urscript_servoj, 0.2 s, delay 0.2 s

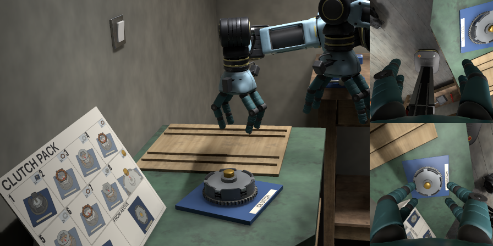R joints 68 62 -55 106 -96 108 122, 459 -308 193, 0 0 -100, -12 99 0, 58, tips 18 -37 131, 19 37 131, -19 37 131, -19 -36 131. L joints 99 2 -81 84 -82 100 -6, 405 -77 250, 0 0 -100, 0 -100 0, 112, tips 19 66 131, 19 -66 131, -19 -66 131, -19 66 131. Torso joints 737. Base. Camera 1408 483 628, -66 -68 -33, -70 71 -8
servoj([1.1889, 1.0879, -0.9526, 1.8430, -1.6703, 1.8795, 2.1377]) # right
rq_move(124) # right
set_thumb([0.018, -0.037, 0.131]) # right
set_index([0.019, 0.037, 0.131]) # right
set_middle([-0.019, 0.037, 0.131]) # right
set_ring([-0.019, -0.036, 0.131]) # right
servoj([1.7330, 0.0374, -1.4139, 1.4714, -1.4241, 1.7476, -0.1109]) # left
rq_move(0) # left
set_thumb([0.019, 0.066, 0.131]) # left
set_index([0.019, -0.066, 0.131]) # left
set_middle([-0.019, -0.066, 0.131]) # left
set_ring([-0.019, 0.066, 0.131]) # left
set_torso([0.737])
set_base([0.000, 0.000, 0.0000])

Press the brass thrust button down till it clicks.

halt
